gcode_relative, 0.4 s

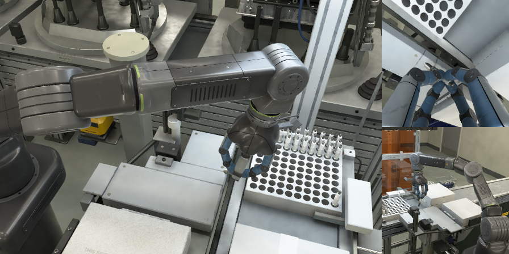R 111 -548 947, -8 17 -98, -99 9 10, 7, tips 0 -11 145, 10 -1 144, -1 12 145, -12 1 145. Camera -413 -591 1568, 69 20 -69, 28 -96 1

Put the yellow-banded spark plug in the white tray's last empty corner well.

G91 G1 X19.4 Y-11.7 Z8.2 A-12.8 B14.6 C-10.2 S0.0
